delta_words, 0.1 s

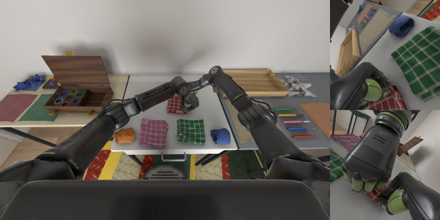R 141 546 466, -16 99 -7, -99 -16 1, 0, tips 15 34 124, 19 49 125, 4 48 125, -13 47 121, -28 49 109. L 136 547 384, -16 98 15, -99 -15 -3, 0, tips 14 -39 125, 22 -53 126, 4 -50 127, -13 -48 122, -28 -49 109. Base. Head 0 55. Camera 1363, 0 82 57, 100 0 0

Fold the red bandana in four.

R right 8 down 10 tipright 1t502517494i500488495m500497498r500501500l500501500 L right 8 down 10 tipright 1t503480493i498511495m501508496r500500500l500499500 B500500500 E499500
